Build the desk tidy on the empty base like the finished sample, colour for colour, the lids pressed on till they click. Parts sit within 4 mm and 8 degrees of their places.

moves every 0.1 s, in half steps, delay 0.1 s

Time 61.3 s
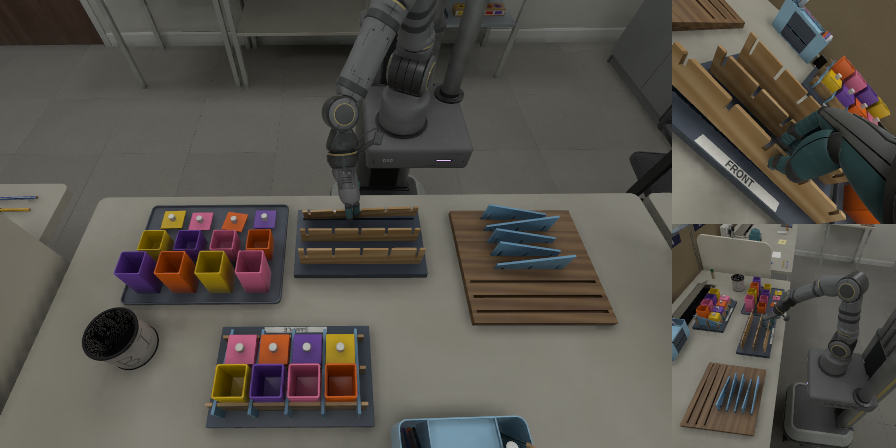C557 R507659364505600504503504400000t513533604i520544605m505543605e538566439

R495504504482502497500
R494504508480502499500
R492506507479502500500
R494508505483500502500
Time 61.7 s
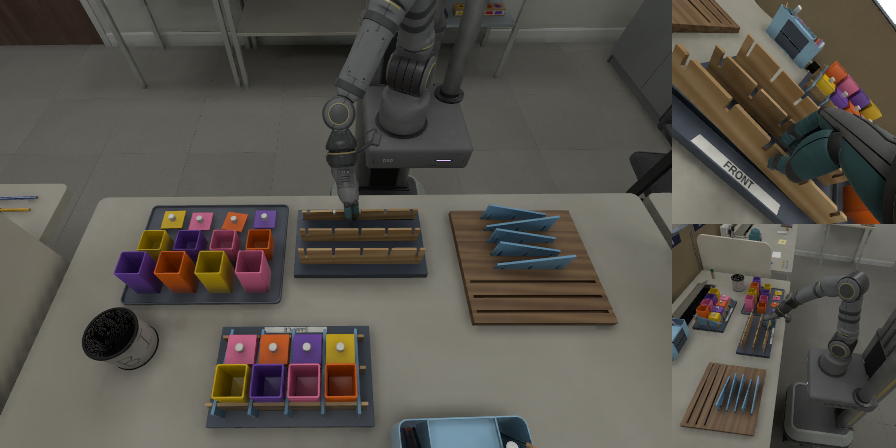C557 R506660364506600493502493400000t513533604i520544605m505543605e537566440

R498510504486500505500
R501512504490500506500
R503514503494500508500
R503514500
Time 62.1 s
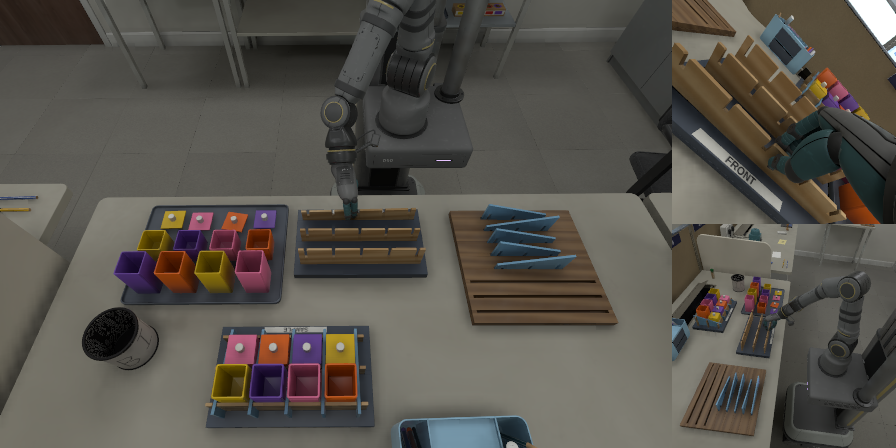C557 R506662365503599485503485401000t513533604i520544605m505543605e537566441

R502508499498500504500
R502504499
hold
hold
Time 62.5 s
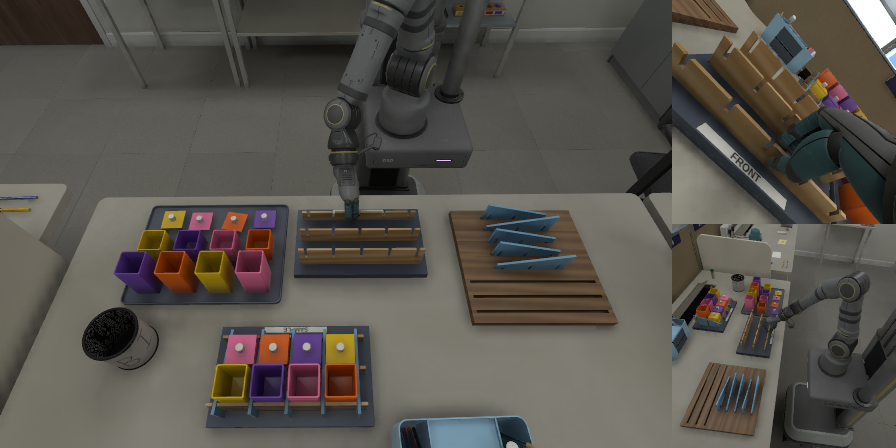C557 R506663365501599484503484401000t513533604i520544605m505543605e537566440

Rt505537476i495482490m497478484
Rt501520491i498491495m499489493
Rt500499500i499500500m500499500
Ri499501500m501501500
Rt500499500i500502500m501501500
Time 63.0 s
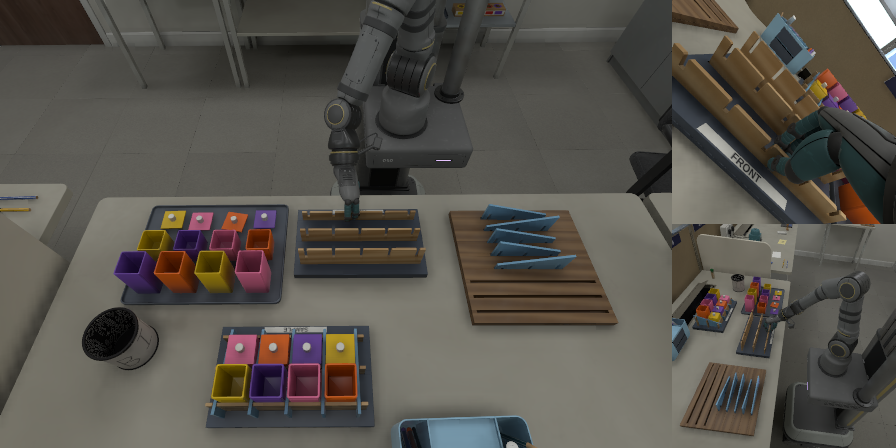C557 R506663365501599484503484401002t513530604i519545605m505545606e537566440

Rt500499500i500502500m500502500
Rt500498500i500503500m500503500
Rt500494500i500507500m500509499
Rt500494500
